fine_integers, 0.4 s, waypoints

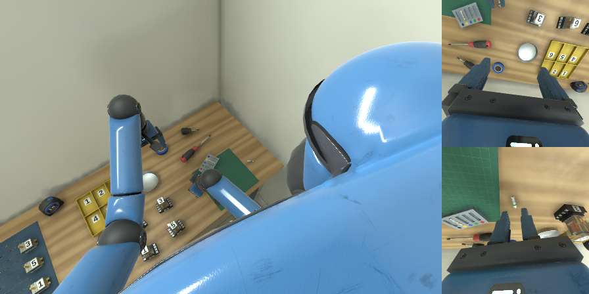R 408 -156 43, 40 13 -91, -30 95 1, 25. L 527 -73 270, 0 0 -100, 0 100 0, 94. Camera 84 -42 928, 40 -31 -86, -62 -79 0
40786,-15628,4282,-4134,26800,984,2454,52722,-7304,26997,14,-31412,-5,9400

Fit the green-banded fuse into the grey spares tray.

40865,-15535,2791,-3889,26810,921,2154,52704,-7284,27001,13,-31414,-2,9400
